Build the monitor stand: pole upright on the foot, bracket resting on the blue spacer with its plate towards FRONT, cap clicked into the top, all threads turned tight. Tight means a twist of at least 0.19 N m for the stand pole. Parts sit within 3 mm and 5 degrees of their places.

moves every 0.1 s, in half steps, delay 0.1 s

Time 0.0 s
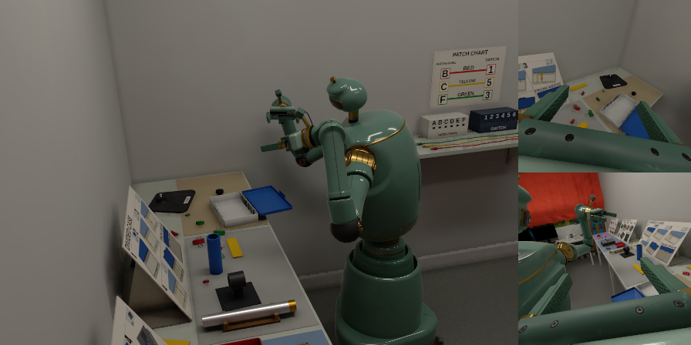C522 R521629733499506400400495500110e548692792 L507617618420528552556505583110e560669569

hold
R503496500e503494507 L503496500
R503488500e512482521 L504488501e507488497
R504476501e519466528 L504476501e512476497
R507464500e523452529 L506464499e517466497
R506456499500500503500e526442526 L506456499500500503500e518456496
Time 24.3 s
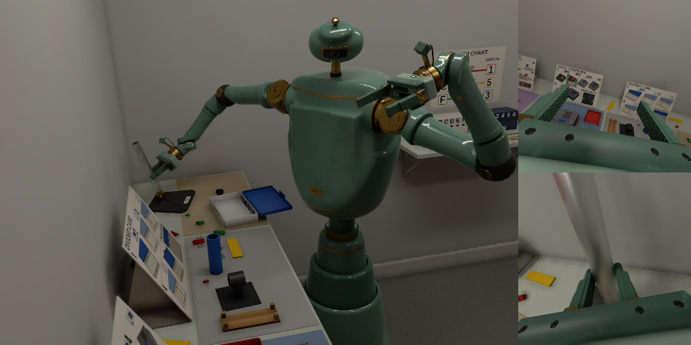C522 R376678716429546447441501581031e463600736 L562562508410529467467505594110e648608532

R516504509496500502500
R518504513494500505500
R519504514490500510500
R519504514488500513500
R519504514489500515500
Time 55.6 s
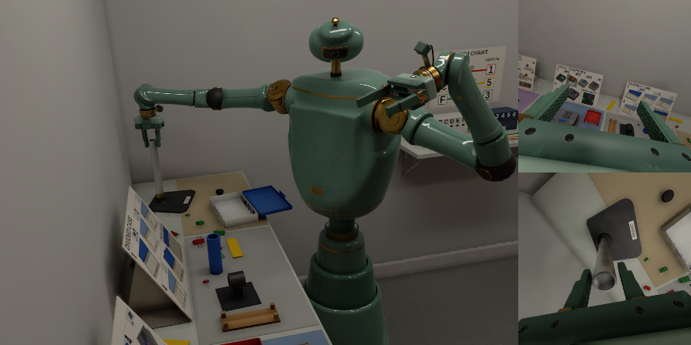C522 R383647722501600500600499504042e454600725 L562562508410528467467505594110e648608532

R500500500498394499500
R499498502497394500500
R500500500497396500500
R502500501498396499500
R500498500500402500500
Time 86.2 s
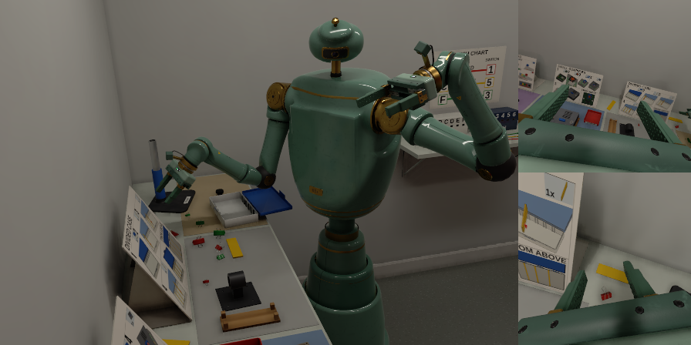C522 R411669621439575474429463560059e497665666 L562562508410529467467505594110e648608532

R628512282542386513500e483478438
R644512303545386520500e486474438
R649514334546390526500e488472442
R647518365545394530500e490472446
R638522395544400532500
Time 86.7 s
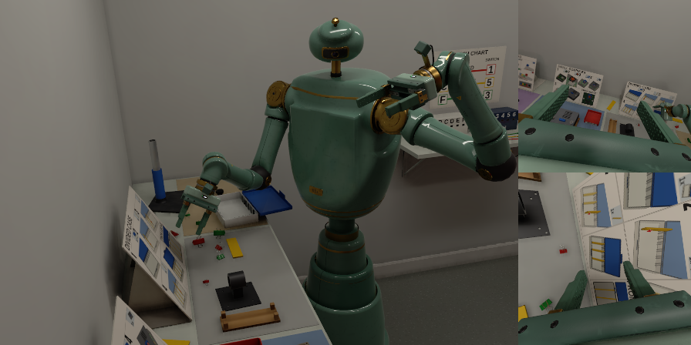C522 R441672573461582458422446467059e493660653 L562562508410529467467505594110e648608532

R625526420542408530500
R608528442541416532500
R590528461537426531500
R571526477533438529500
R555524485530450524500
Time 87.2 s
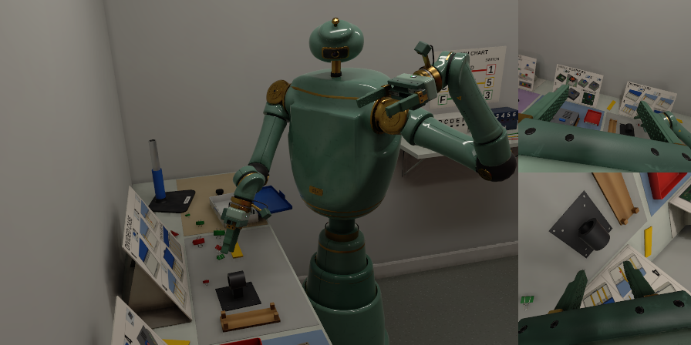C522 R473680552468588465496461408059e492652640 L562562508410529467467505594110e648608532

R536520491523460519500
R524514495517470515500
R516508499511482508500e493490493
hold
R502500501
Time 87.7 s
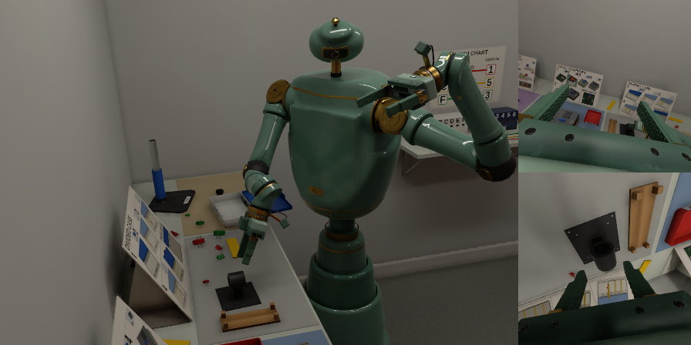C522 R481684550464588470526479406059e491649637 L562562508410528467467505594110e648608532

R500500503500500500500
hold
R500500500500500500517
R495508496
R492516494e516506499
R487528491e527512497
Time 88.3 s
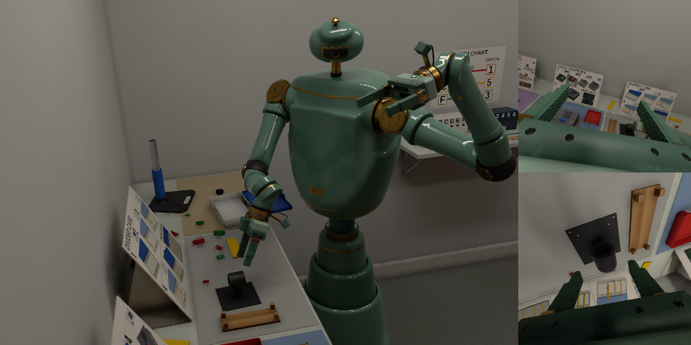C522 R480685550464589470527479406076e492649637 L562562508410528467467505594110e648608532

R485536487e528508495
R483542485
R481542486
R482542487
R483538485498500499500
